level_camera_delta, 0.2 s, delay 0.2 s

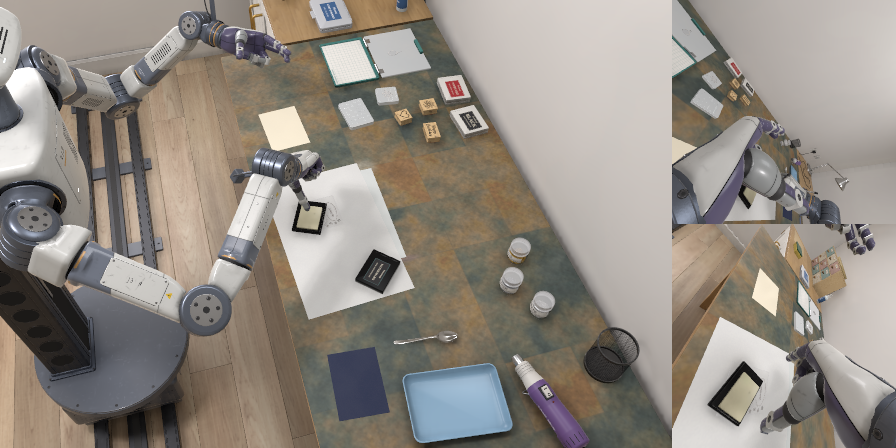R -71 1212 980, 34 94 -3, 8 0 100, 65, tips 15 -7 124, 15 102 125, 6 43 74, -10 40 66, -21 40 59. L -175 1024 1225, 40 -17 -90, -89 -28 -35, 96, tips 15 12 123, 23 -106 124, 6 -106 125, -10 -40 66, -21 -39 60. Base. Camera 1321, 0 81 58, 100 1 0

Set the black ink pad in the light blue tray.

R496546485500507500506t500495499i500503499m500500500r500500499l500499500 L500500500t500500500i500500500m500500500r500500500l501500500
